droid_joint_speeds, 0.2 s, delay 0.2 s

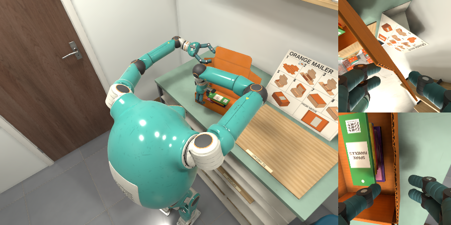R joints 97 27 -78 97 -101 85 90, 435 50 88, 21 1 -98, -98 -1 -21, 39, tips 0 -29 145, 12 28 146, -12 28 147. L joints 67 50 -39 60 -38 66 -21, 619 133 233, 17 -97 -19, 83 4 55, 40, tips 0 29 145, 12 -28 147, -12 -28 147. Torso joints 481. Base. Camera -281 -439 979, 43 50 -75, 65 -75 -12

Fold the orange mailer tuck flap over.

[-0.06, -0.03, -0.05, -0.02, -0.07, -0.05, 0.01, 0.69, 0.000, 0.000, 0.000, 0.000, 0.000, 0.000, 0.000, 0.000, 0.000, 0.04, -0.07, -0.05, 0.09, -0.05, -0.15, 0.08, 0.68, 0.000, 0.000, 0.000, 0.000, 0.000, 0.000, 0.000, 0.000, 0.000, 0.000, 0.000, 0.000, 0.00]
